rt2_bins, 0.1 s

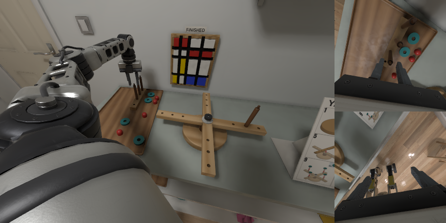R 363 -178 269, 0 0 -100, 0 -100 0, 110. L 357 664 146, 0 0 -100, 80 -59 0, 34. Base. Head 49 41. Camera 95 64 474, 49 57 -66, 76 -65 0

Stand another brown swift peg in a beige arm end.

0 128 128 128 128 128 128 0 128 128 121 128 128 128 176 128 128 128 128 128
